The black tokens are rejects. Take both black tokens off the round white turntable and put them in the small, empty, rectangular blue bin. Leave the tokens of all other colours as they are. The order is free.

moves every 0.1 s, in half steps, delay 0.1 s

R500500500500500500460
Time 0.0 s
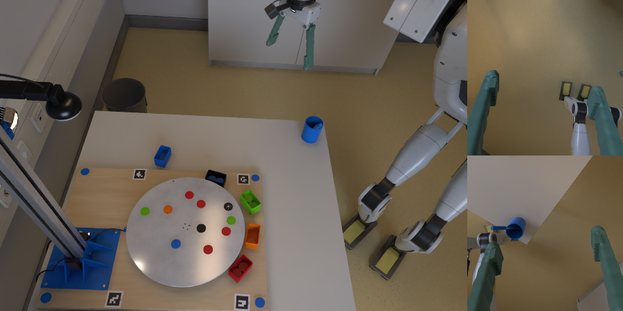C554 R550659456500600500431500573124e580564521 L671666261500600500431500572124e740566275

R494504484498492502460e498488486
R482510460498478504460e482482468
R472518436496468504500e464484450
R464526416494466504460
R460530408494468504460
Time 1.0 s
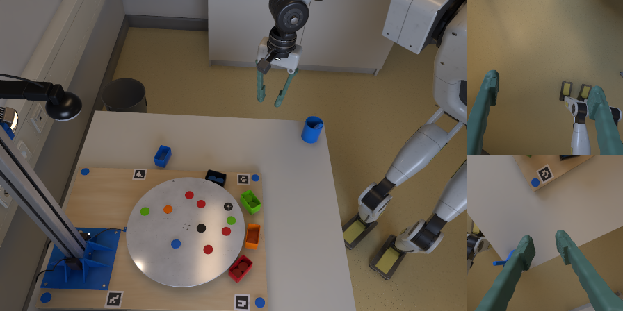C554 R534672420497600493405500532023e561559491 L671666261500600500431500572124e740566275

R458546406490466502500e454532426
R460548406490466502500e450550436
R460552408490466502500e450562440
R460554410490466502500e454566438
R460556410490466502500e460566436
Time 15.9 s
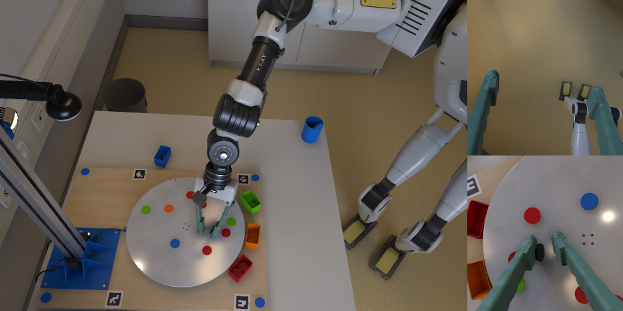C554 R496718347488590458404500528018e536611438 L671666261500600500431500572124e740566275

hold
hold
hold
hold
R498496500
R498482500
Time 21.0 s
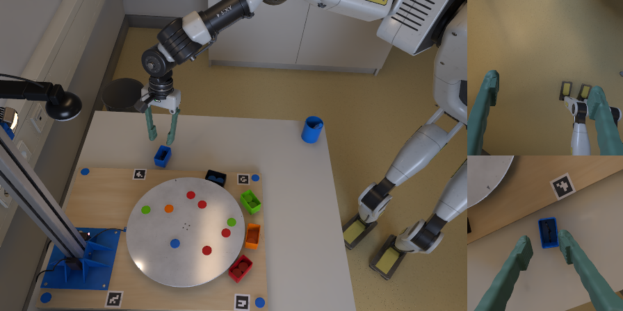C554 R459707418493597477404500529045e534606460 L671666261500600500431500572124e740566275

R512456502
hold
hold
R500502500
hold
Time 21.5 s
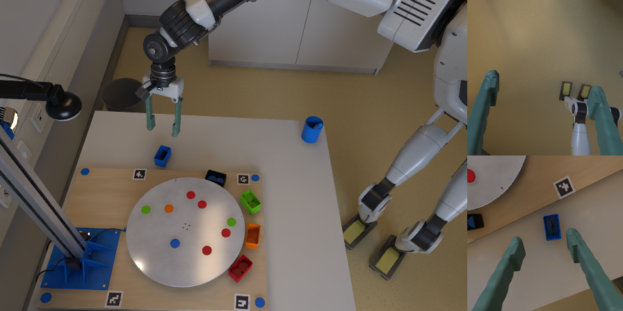C554 R461700419493597477404500529060e536598464 L671666261500600500431500572124e740566275

hold
hold
hold
hold
hold
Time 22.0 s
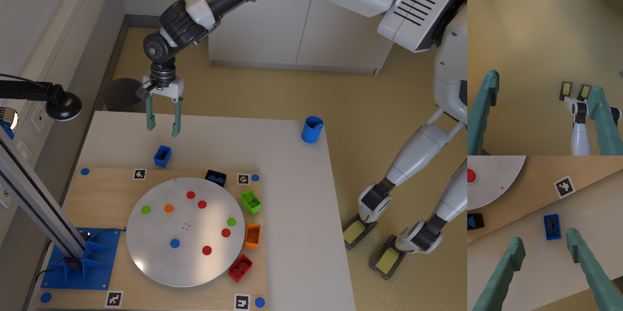C554 R461700419493597477404500529060e536598464 L671666261500600500431500572124e740566275

hold
hold
hold
hold
hold
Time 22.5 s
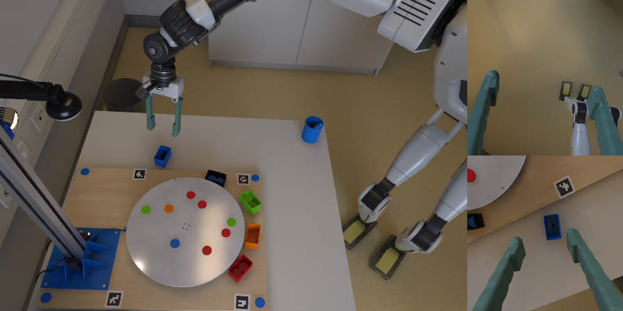C554 R461699419493597477404500529060e536598464 L671666261500600500431500572124e740566275

done
